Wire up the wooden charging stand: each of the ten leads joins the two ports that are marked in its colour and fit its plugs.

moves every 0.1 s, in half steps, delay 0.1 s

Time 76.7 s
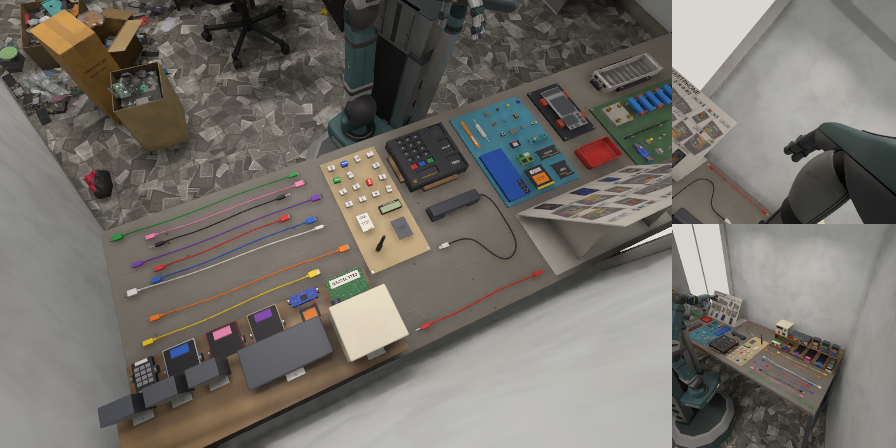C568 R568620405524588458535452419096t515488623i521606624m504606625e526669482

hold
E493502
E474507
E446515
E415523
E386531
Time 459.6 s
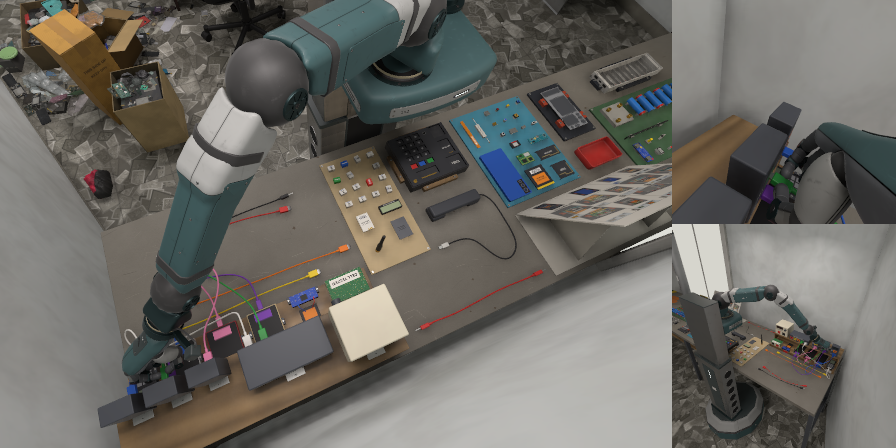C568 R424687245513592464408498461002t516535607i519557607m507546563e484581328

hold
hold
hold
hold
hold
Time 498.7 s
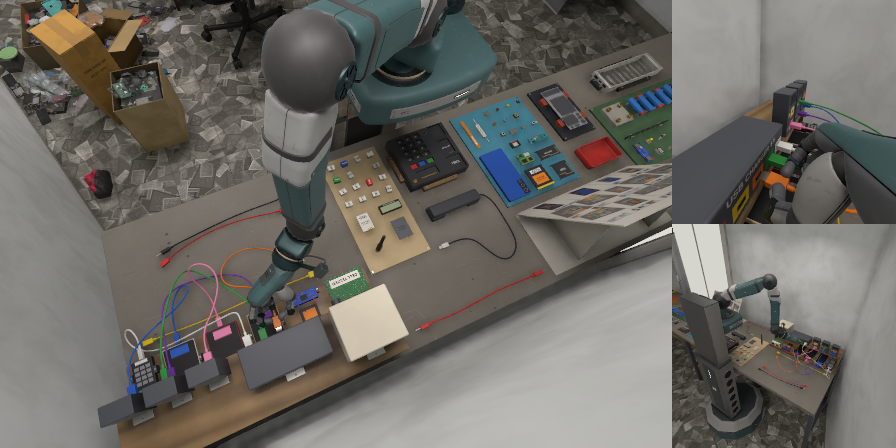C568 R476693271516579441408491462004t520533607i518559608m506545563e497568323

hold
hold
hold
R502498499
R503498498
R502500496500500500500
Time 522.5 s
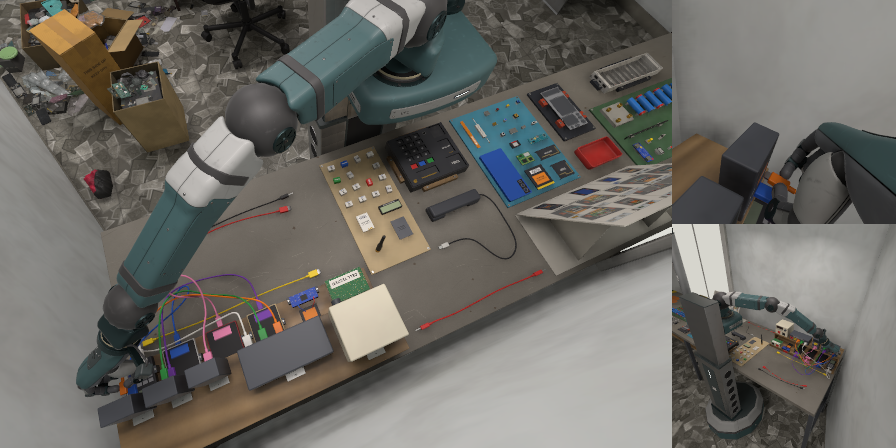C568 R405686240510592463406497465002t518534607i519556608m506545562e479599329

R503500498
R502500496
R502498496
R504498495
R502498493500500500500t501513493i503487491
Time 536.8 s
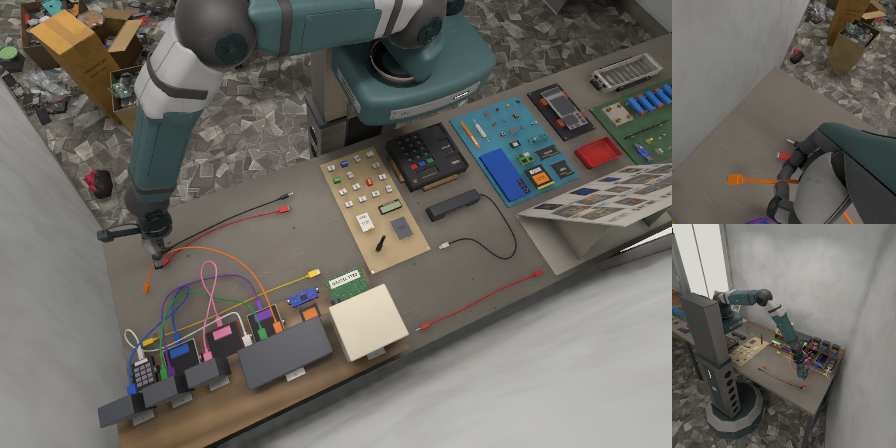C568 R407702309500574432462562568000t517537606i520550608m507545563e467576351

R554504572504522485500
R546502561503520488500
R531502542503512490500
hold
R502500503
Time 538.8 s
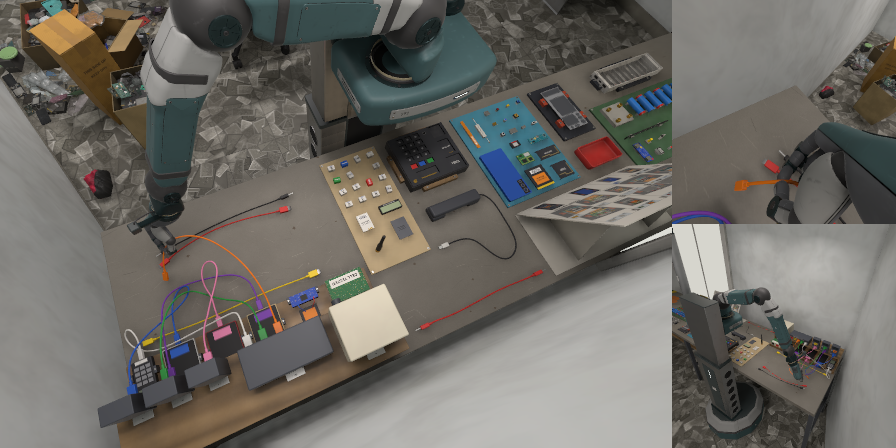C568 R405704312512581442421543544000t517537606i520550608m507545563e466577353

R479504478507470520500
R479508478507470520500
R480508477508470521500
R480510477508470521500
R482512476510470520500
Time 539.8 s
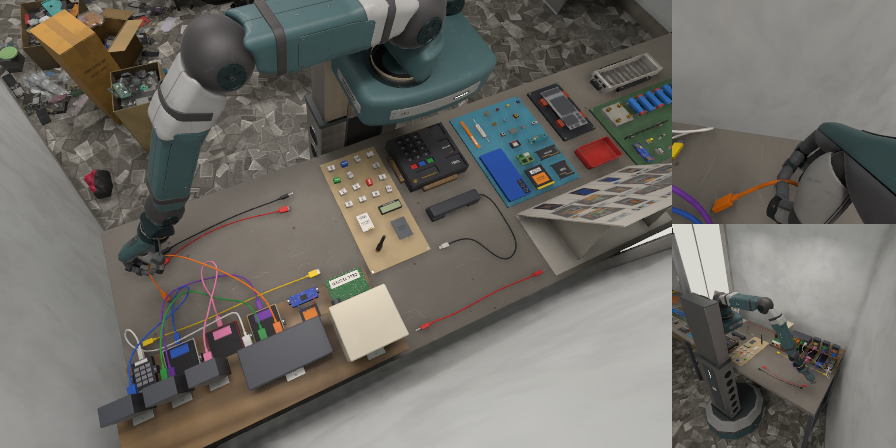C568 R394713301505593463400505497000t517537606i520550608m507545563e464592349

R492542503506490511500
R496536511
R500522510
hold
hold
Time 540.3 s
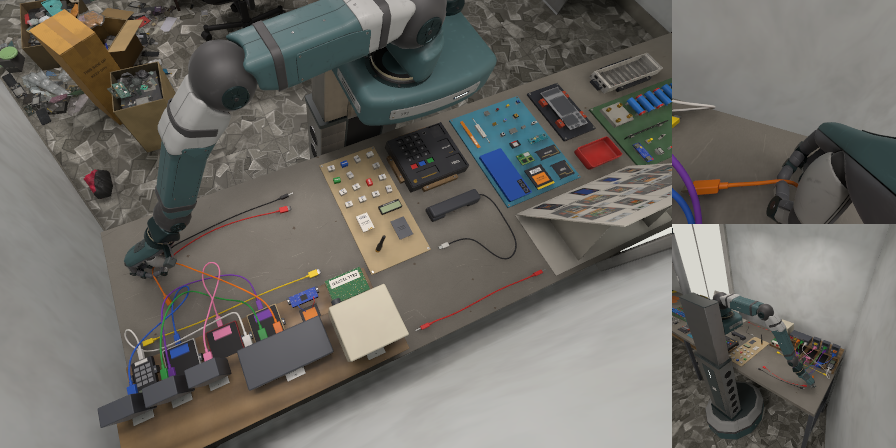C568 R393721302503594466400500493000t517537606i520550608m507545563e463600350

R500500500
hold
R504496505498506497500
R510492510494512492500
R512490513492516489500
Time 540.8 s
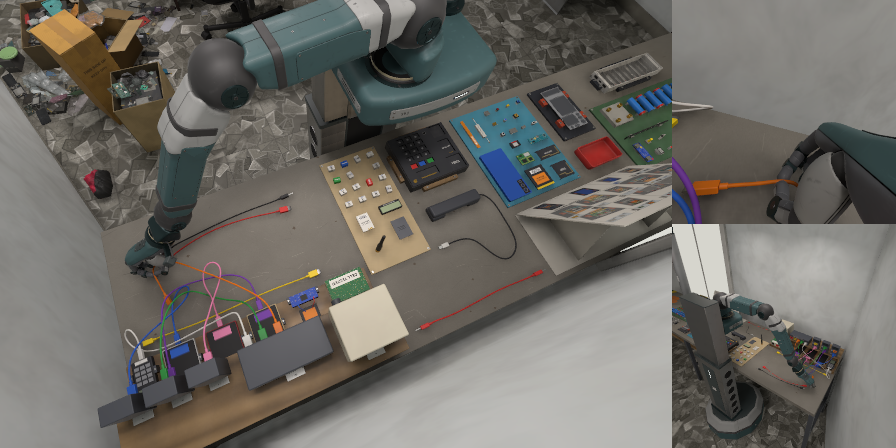C568 R393720303504593464400503497000t517537606i520550608m507545563e463598350

R515490516489520486500
R517488520488524484500
R521486522487526482500
R521484522488528481500
R521486522488528481500
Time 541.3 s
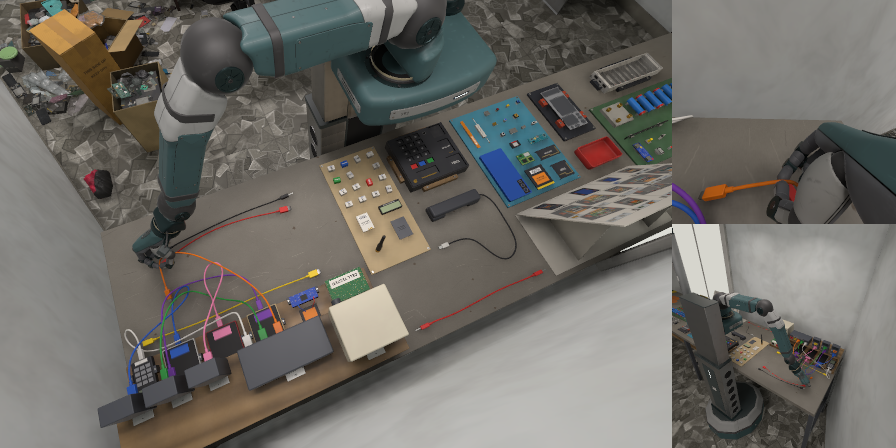C568 R399716308508587452404519519000t517537606i520550608m507545563e463590351

R522490523488528481500
R524490522490528483500
R527494522490528483500
R527496522491530482500
R530500523491530482500
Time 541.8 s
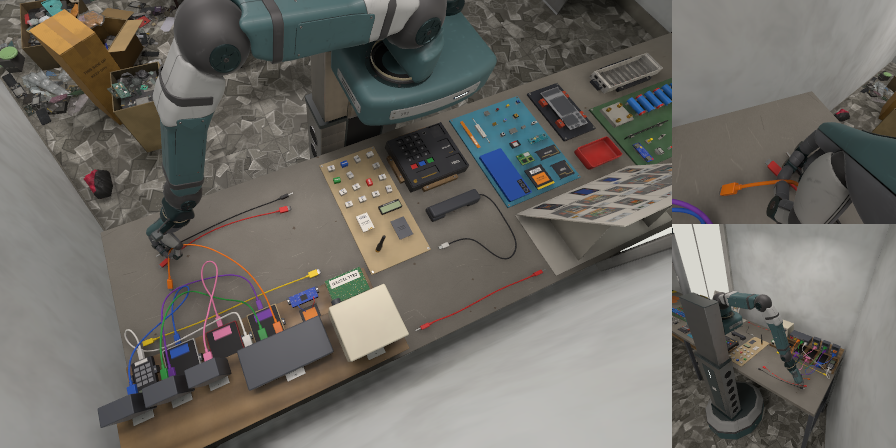C568 R405714314507581441417537541000t517537606i520550608m507545563e464584353

R531502522491528482500
R532504523494528482500
R532504523494530482500
R531504522494530482500
R530506517494530482500
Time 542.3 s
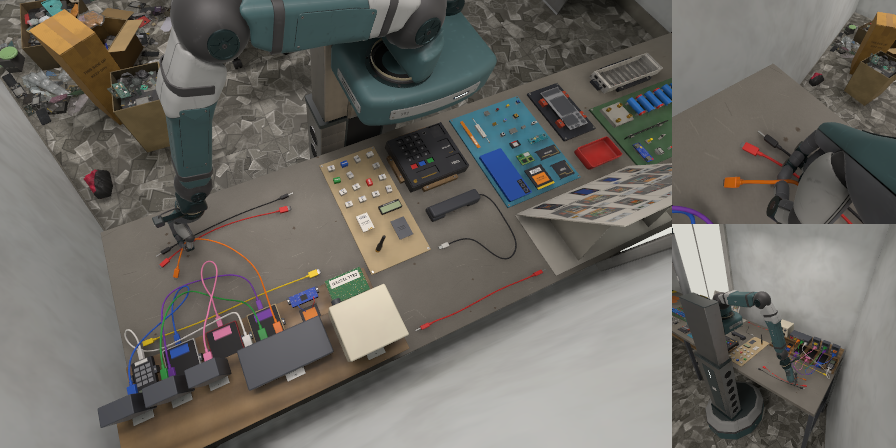C568 R414714320502575434438553558000t517537606i520550608m507545563e464580354

R521512504494530485500
R506518485493526488500
R479522456496510495500
R458522431497494502500
R455516426499488506500
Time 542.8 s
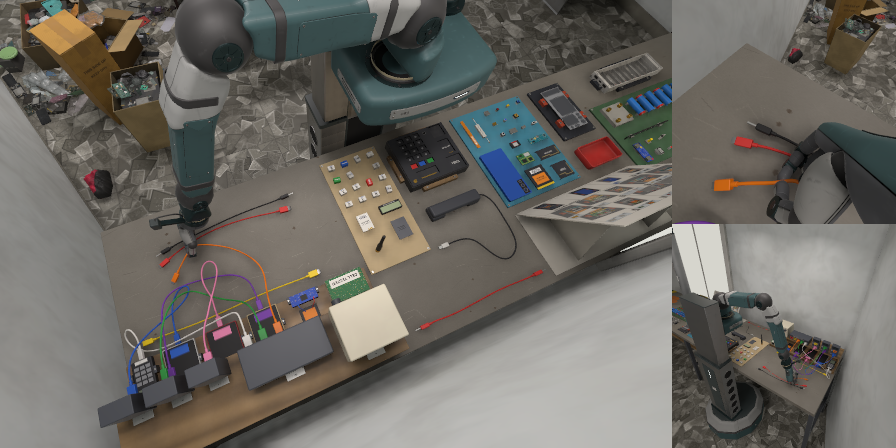C568 R412719312498572431452560564000t517537606i520550608m507545563e465586350

R460508433499488506500
R468502447501490504500
R478504457500492503500
R489502476
R498502491500498500500
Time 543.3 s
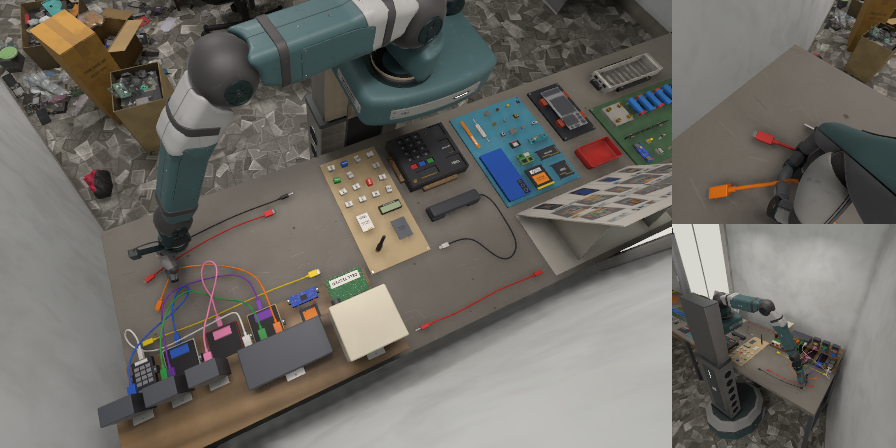C568 R404720299501572431445558560000t517537606i520550607m507545563e466594346

R502502496
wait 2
R502498496t501504498i501498497m500500502
R502494496t500495501i499511500m500498506
R502494496t500489501i498519500m500499508
R502494499500498500500t500487501i497519500
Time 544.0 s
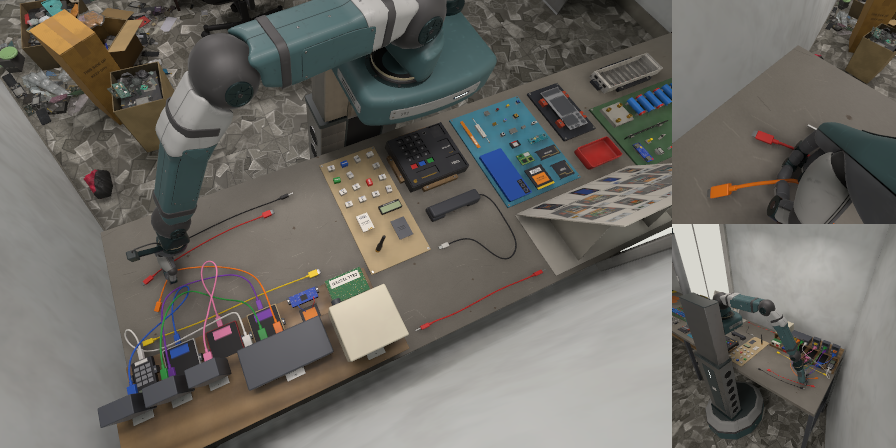C568 R404719299502572431445558560000t517536605i520554607m507544566e466594346

R503478500501492504500i498515501m500500506
R502462499502484509500i497511501m500500505
R497458492502478516500t500499500i499504501
R497468490502476519500i500499500
R495482484501476522500
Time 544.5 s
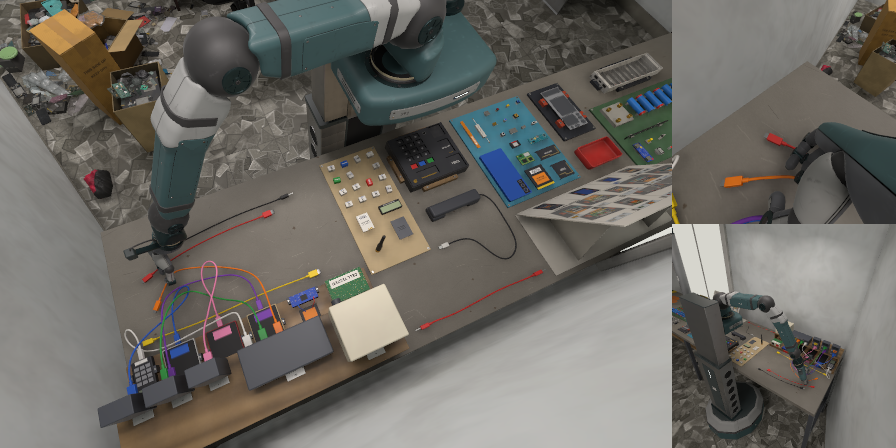C568 R404712298504573432433552552019t517524606i517573608m507544574e467587347

R493492480500476523500i500497500
R492500479501476524500
R490502477499478526500i500499500
R492504476500478527500
R493506478502478526500
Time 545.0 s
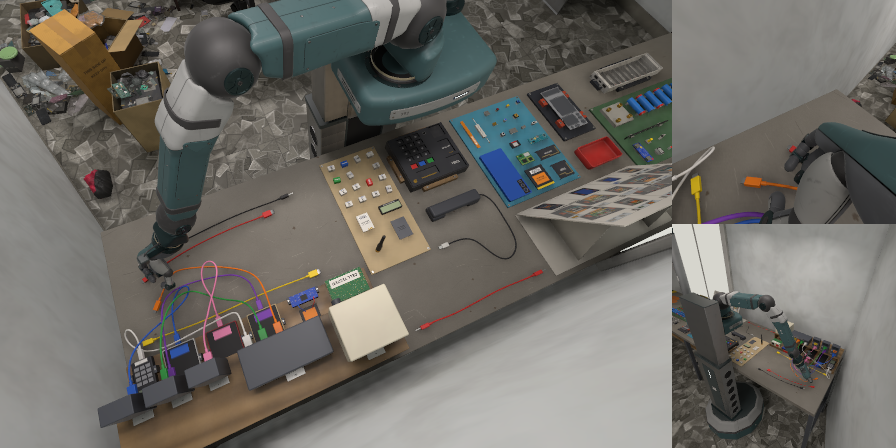C568 R402710293503575433413534535017t517524606i517570608m507544575e467590345

R492504479502480526500
R492504479502480526500
R492506479502482526500
R493504480502484526500
R495504484502486523500
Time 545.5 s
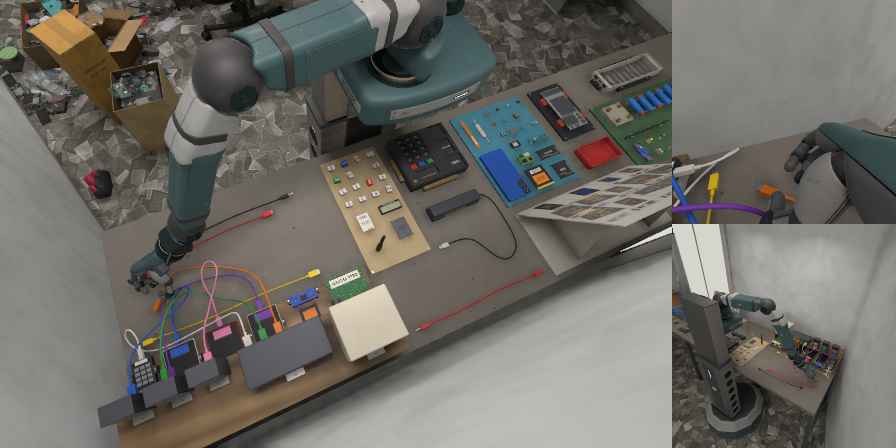C568 R399712287497576435402511518017t517524606i517570608m507544575e467596343

R495502486503488518500
R497502492502494509500
hold
hold
hold
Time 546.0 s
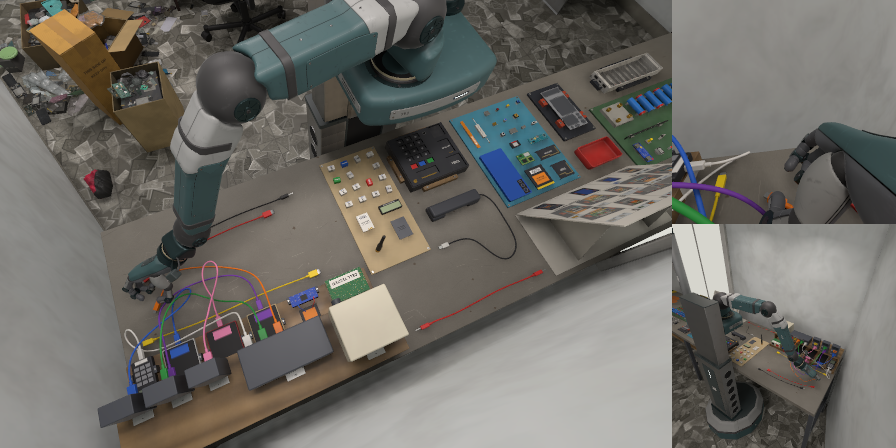C568 R398712285493577436401500511017t517524606i517570608m507544575e468598343

hold
R502498499
Re500500500
Re501502502
Re501502502
Re502500503
Re502500503
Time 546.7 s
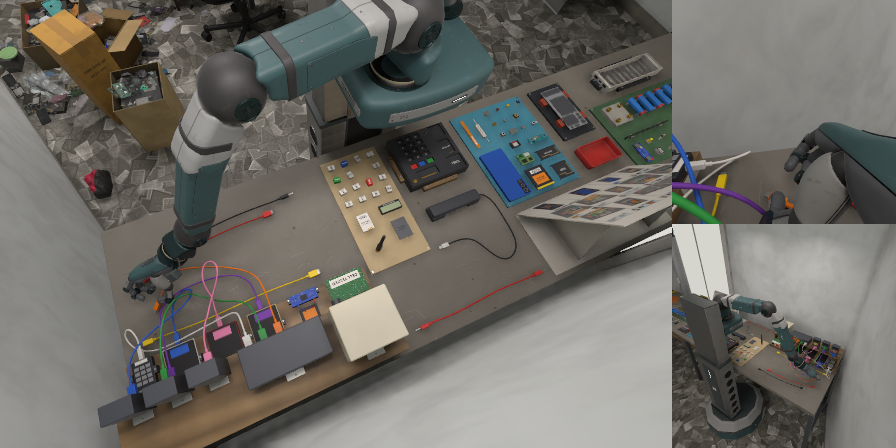C568 R398712285493577436401500511017t517524606i517570608m507544575e468598343

Re504502502
Re504502502
R500500500e504504502
Re504504502
R500500500
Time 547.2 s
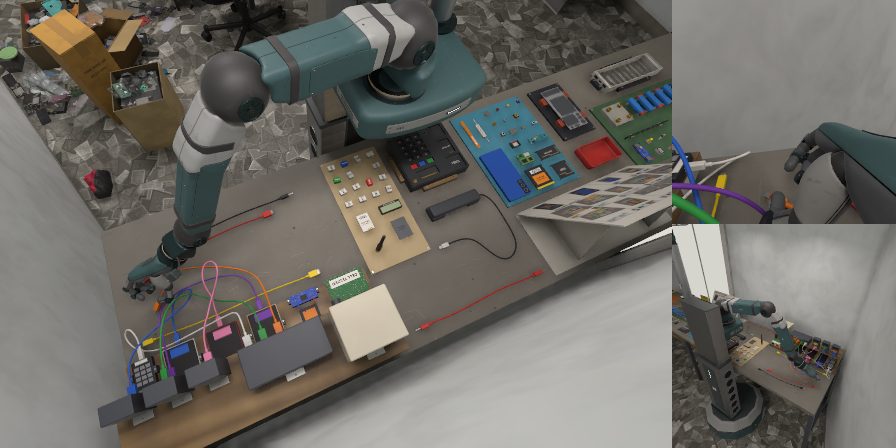C568 R398712285493577436401500511017t517524606i517570608m507544575e469599344

hold
hold
hold
hold
R499518498506496501500t500504500i500496500
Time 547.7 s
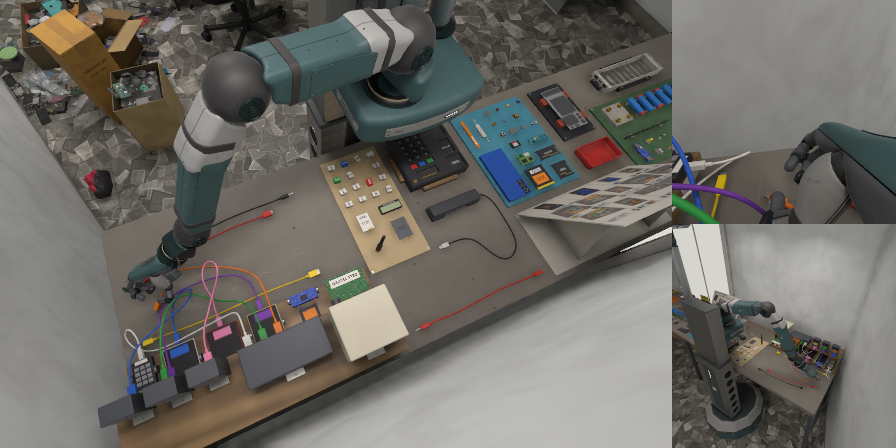C568 R398712285493577436401500511017t517524606i517570608m507544575e469599344

R498534497513492500500t500505499i501495498m500500499
R496540495514490499500t500504500i500496500
R495536496514490499500t500506498i501493498m500500498
R497528500512492499500t500500501i500500501m499500500
R498520501507494500500t500504498i501494498m500500499
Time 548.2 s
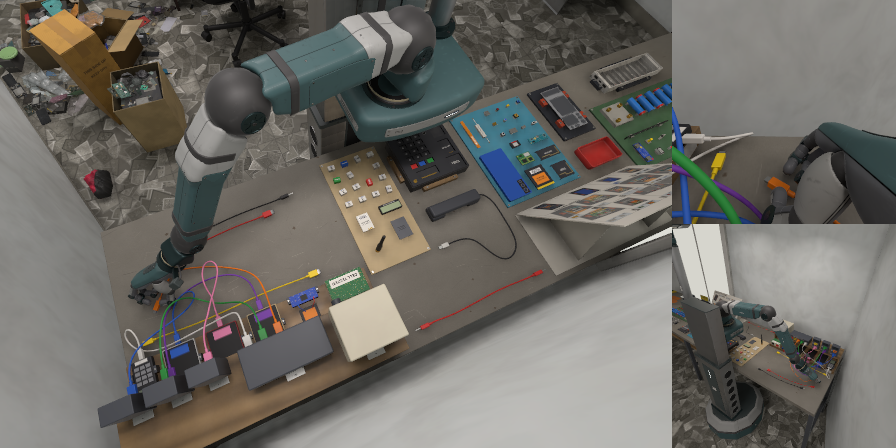C568 R397722284498584445400500503007t517531605i518563606m506544573e468607343

R500512500t500498501i499503501m500500501
R500504500
R500500500500500500500t500497502
Rt500497502
R500502500i500501501
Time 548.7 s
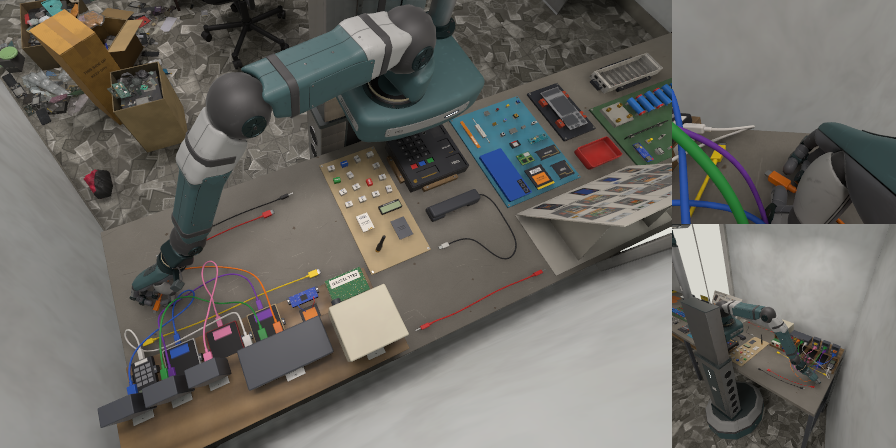C568 R397723284499585447400500502010t518530606i518565607m506544574e468608343

Rt500503501i501496501
R500502500t500504500
Ri500495500
Rt499503500i500495500
Ri500495500
Rt500502500i501495500
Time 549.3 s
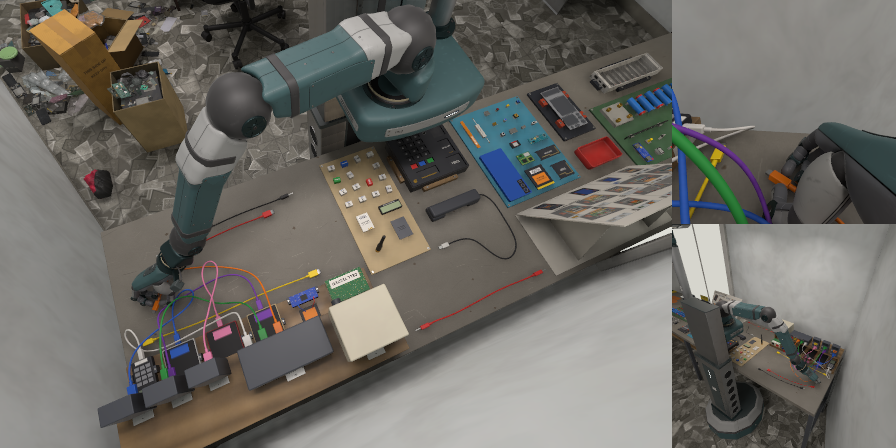C568 R397723284499585447400500502004t518533606i518560608m506544574e468608343

Rt500500499i501498499
Rt500503498i501496498m500500497
hold
Rm500500497
R500500500503498500500m500500497
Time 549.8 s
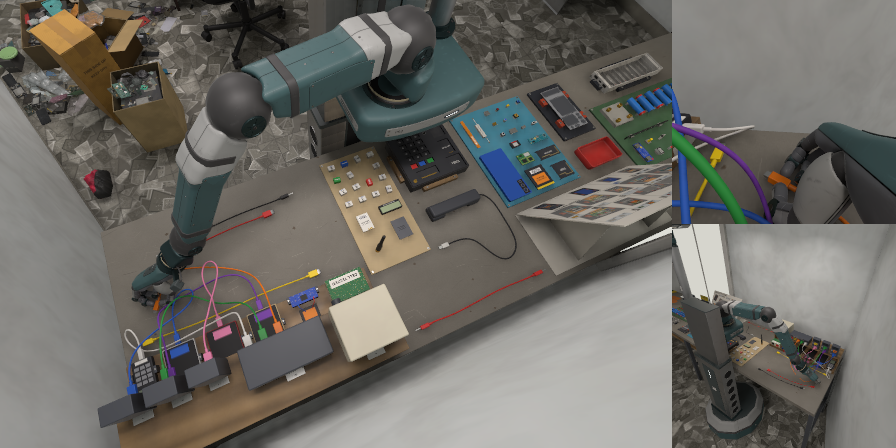C568 R397723284499585447400500502002t518534606i519557608m507544571e468608343

R500500500508492501500
R500500500516488501500m500500497
R499500498520484500500t500502499m500500497
R500500497520482500500
R500502497518482501500m500500499
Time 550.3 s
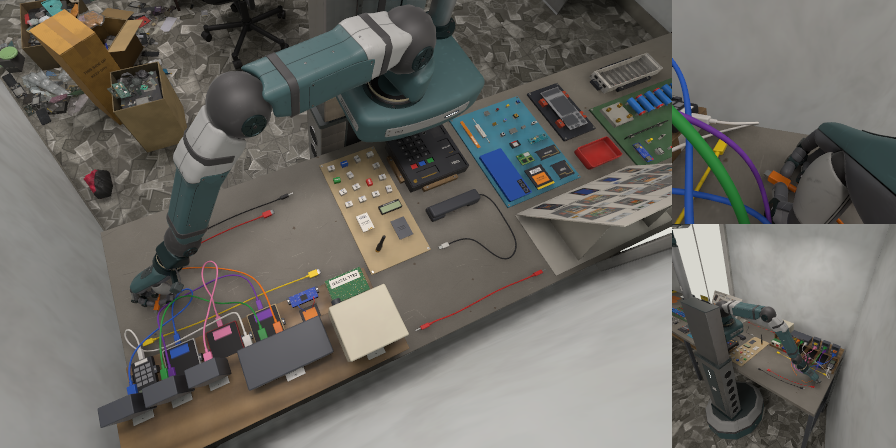C568 R397723284503590458400500492002t518534606i519557608m507544567e468607343

R500506500515484504500m500500501
R500506500
R500506500503498500500
hold
Rm500500499
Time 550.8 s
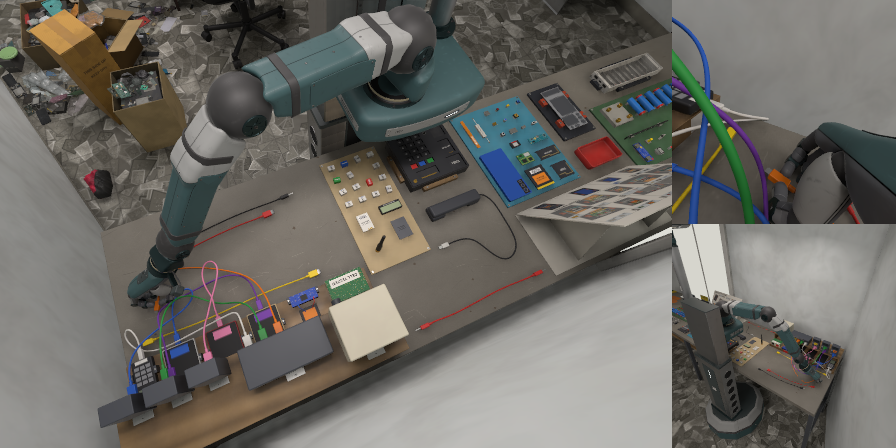C568 R397723285505594466402499482002t519534606i519557607m507544568e468607342

Rt499505498i500495498
Rt500512494i502489494
Rt501519489i503482489m500500499
R501502502t502522487i504480487m500500498
R500498500i503480486m500500497
R500494500t502522486
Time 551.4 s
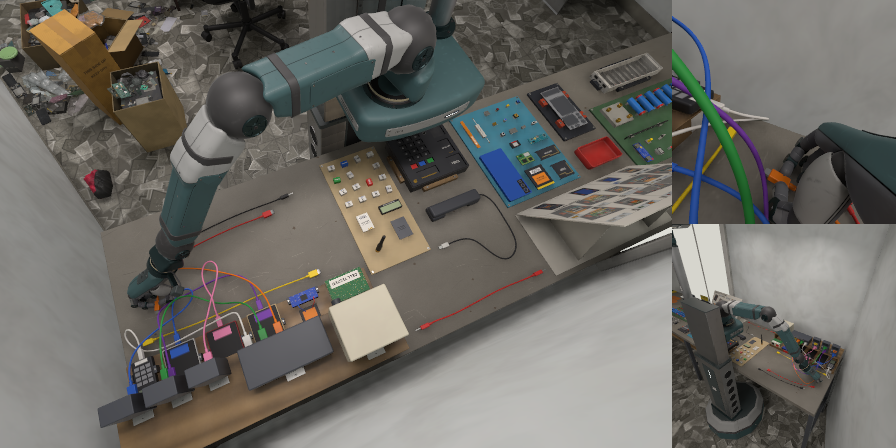C568 R397723285506594466402500482001t518535606i519556607m507544566e468607343

R500490500m500501498
R500484500500500500500t502519489i504483489m500501498
R500484500t502515492i503486492m500501498
Rt501510494i502490494m500501498
hold
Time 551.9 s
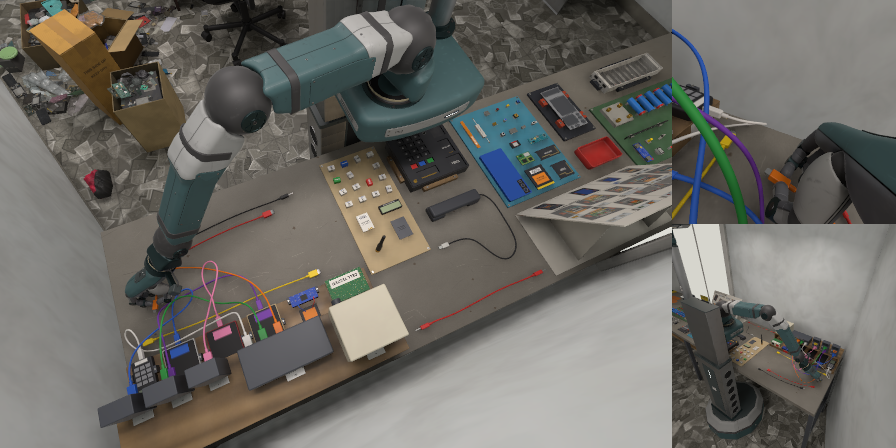C568 R397720285506594466402500482001t518535606i519556608m507545562e469604343

hold
R504480522500502500500
R508458547500506500500
R513442560500508500500t501512494i502489494m500499501
R518434564500506500500t502514493i503487493
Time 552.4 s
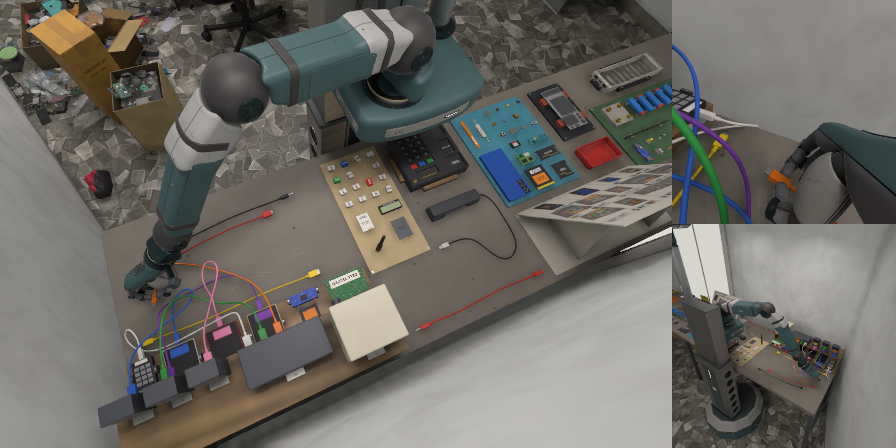C568 R398714291505594466401499485001t518535606i519556607m507546561e469594346

R522426563501506502500t502516491i503485491
R526420561501504502500t502518489i504483489
R527414552501504502500t502520487i504482487
R525410536t503522486i505480486
R519406508503498500500
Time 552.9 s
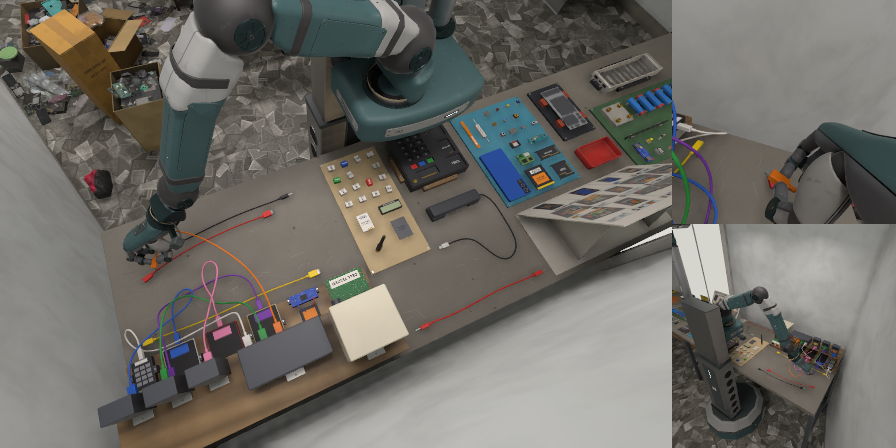C568 R405693307501594466401497490001t518535606i519556608m507545562e476570356

R513406478503494500500
R506414448501490502500t502521487i504481487
R500426427501486502500t502517490i504484490m500501499
R495446414501486502500t501513493i503488493
R492466403501486502500t501510494i502490494
